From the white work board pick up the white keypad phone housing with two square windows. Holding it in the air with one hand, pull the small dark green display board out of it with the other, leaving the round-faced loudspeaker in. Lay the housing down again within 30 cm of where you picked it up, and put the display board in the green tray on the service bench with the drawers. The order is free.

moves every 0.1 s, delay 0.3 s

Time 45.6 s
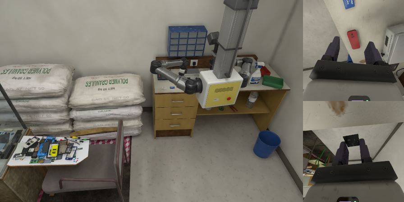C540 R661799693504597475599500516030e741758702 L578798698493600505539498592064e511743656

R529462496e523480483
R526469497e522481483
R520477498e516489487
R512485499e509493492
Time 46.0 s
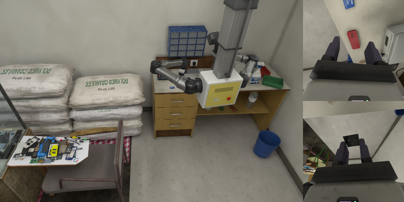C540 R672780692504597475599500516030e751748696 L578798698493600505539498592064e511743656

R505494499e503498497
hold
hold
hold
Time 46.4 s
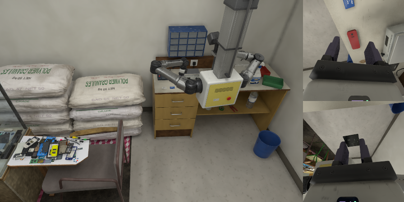C540 R678773691504597475599500516030e756745692 L578798698493600505539498592064e511743656

B500498497
B498488487
B496475474
B496462460
B495451449
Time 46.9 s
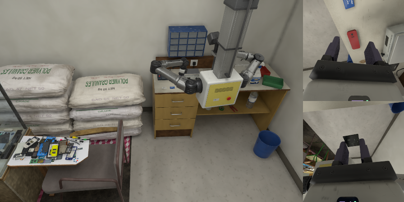C540 R679773691504597475599500516030e759745690 L579798699493600505539498592064e513743658

B496444442
B499440438
B501439437
B504442439
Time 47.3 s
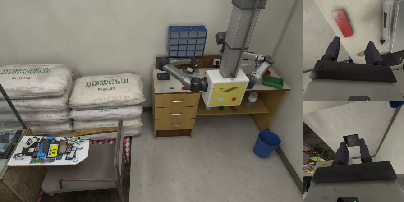C540 R710773686501597474600500503030e792745673 L612798707494600506551498586064e544743678

B506448445
B507457454
B507468465
B504481479
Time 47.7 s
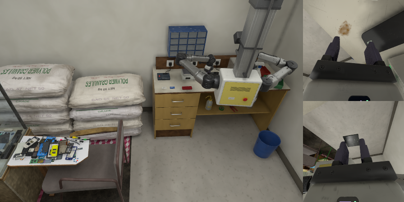C540 R752773677496597475599500484030e829745650 L660798715495600506566498575064e587743700

B501494492
hold
hold
hold
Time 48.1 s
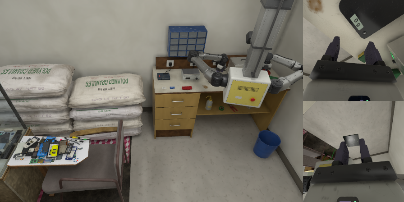C540 R772773671494597475597500475030e842745640 L684798718496600507573498568064e604743708

R503499500
hold
hold
R501500500
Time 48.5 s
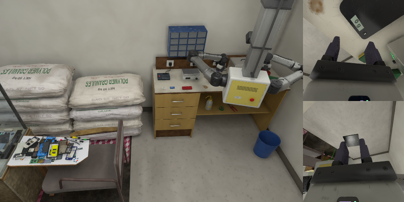C540 R770773671494597475597500475030e841745640 L682798718496600507573498568064e603743707

R511502501502498500500
R523505502504496499500
R535507503506495499500
R543509503508494499500
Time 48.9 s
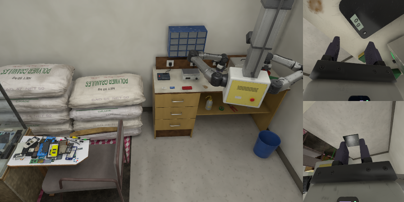C540 R771773671493597476597500475030e842745638 L682798718496600507573498568064e603743708

R548510504509492498500
R549511505509492498500
R549513507509493498500
R548515509507494498500
